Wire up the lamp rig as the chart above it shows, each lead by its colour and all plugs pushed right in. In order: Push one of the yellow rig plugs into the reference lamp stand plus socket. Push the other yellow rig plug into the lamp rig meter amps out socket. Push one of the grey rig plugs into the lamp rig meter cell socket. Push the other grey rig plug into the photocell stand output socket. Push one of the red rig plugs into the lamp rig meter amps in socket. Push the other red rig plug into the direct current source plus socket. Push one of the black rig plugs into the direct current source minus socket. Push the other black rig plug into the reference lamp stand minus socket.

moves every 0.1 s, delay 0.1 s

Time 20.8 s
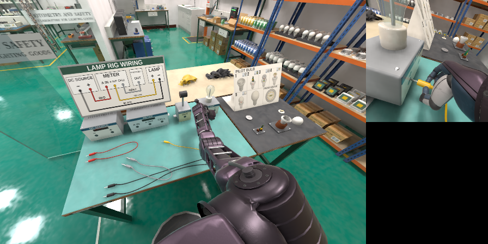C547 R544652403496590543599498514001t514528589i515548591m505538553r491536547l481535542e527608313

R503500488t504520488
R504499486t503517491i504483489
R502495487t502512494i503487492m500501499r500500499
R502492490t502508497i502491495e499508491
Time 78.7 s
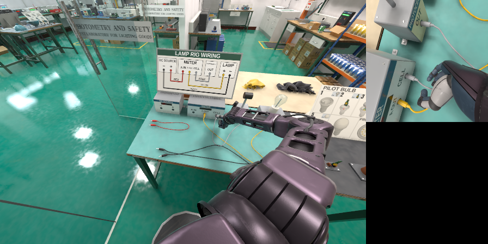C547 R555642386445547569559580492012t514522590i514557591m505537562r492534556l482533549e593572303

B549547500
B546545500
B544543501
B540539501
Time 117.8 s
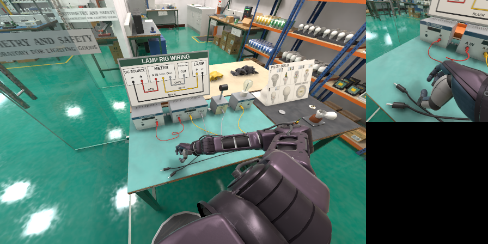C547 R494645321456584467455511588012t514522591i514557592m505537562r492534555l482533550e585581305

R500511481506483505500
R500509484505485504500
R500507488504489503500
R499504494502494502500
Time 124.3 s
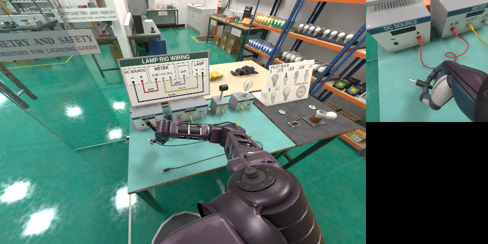C547 R460639342436575483540551576001t514529590i515548592m505538553r491536547l482535543e546597320

R485502517493519504500e481499504
R485503517493519504500
R485504516493519505500t503523485i505478483
R485505516494518505500
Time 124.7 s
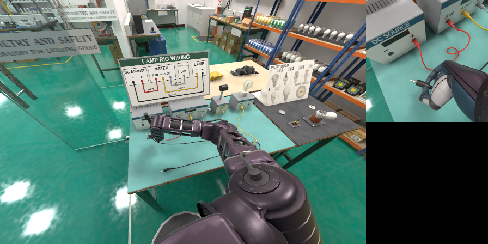C547 R454641349429570493554560559001t514529590i515548592m505538553r491536547l482535543e539596322

R485506516494519506500
R485507516495519506500
R485508516495519507500
R485509516496518507500
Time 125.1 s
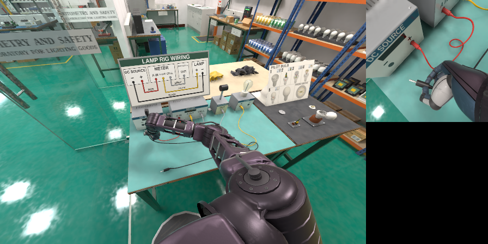C547 R448643357424564506561569538001t514529590i516547592m505538553r491536547l482535543e531599321

R485510516496519508500
R485511516496519508500
R485511515497518507500
R488509512498514506500
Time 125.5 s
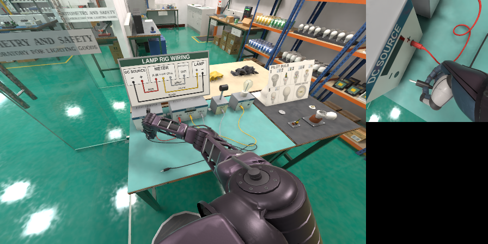C547 R442647364421557522560578518001t514529590i516547592m505538553r491536547l482535543e522601318

R492506508500510504500
hold
hold
R500499499500500500500
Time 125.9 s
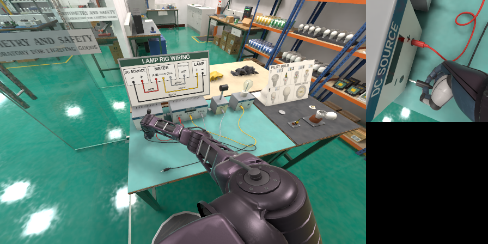C547 R440650368421553531558581510001t514529590i516547592m505538553r491536547l482535543e517602316

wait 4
R500499498
hold
R500499498
hold
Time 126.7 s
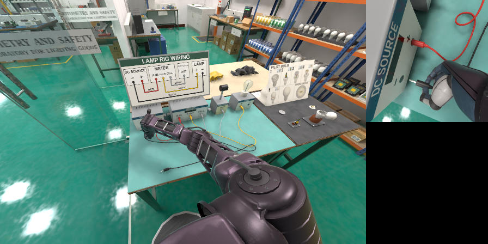C547 R440649367421553530558581510001t514529590i516547592m505538553r491536547l482535543e517602316

hold
R495501504498500499500
R492502508496499499500
R492501510
R495501508
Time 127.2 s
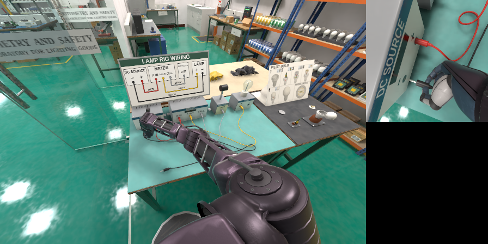C547 R438650369421555528559580508001t514529590i516547592m505538553r491536547l482535543e513601317

R497499508
R497499507
R498498505
R499499502
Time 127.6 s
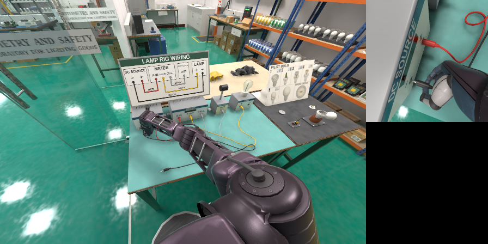C547 R436650373421555528559580507001t514529590i516548592m505538553r491536547l482535543e509598317

hold
hold
hold
R498499502501503500500
R497498504503505500500
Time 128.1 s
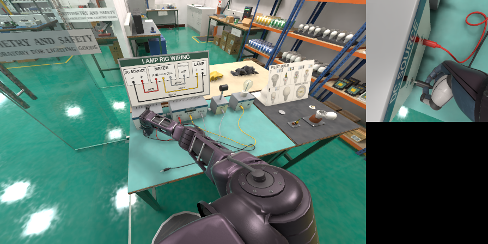C547 R436650373421555528559580507001t513529590i516547592m505538553r491536547l482535543e508598318

R496498505505506500500
R497499506505506501500
R497498506505506501500
R497497506505506501500
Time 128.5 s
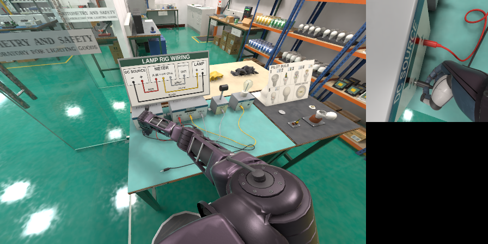C547 R436651375423554536559580507001t513529590i515548592m505538553r491536547l482535543e507598317

R497497508
R496498509502502500500
hold
hold
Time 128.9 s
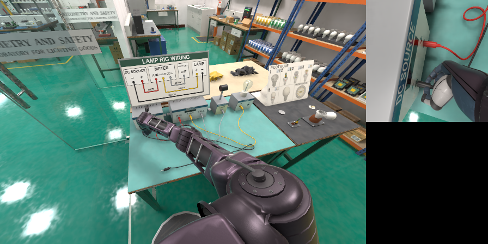C547 R435650377425552542559580506001t511529590i515548592m505538553r491536547l482535543e505598317

hold
R498498501t506520488i505479485r500500501e499503498
R499499499t504510494i502490492m500499504r500500503l500500501e501506496
R499499498t504498501i500503498m500500505r500498507l500499504
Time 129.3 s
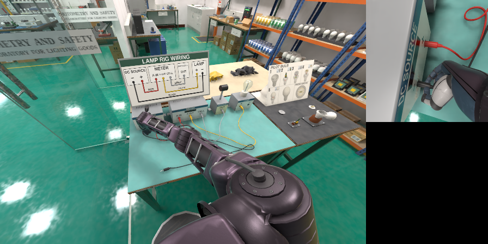C547 R435650377426552542560580506001t511529590i515548592m505538553r491536547l482535543e504598316

Rt503493501i499509499m500498507r500499505l501498506
Rt502492501i497509499m500500506l500498506
R501497498t501493500i498508500r500500502l500499505
R507493493t500497500i499502500m500500502r500500502
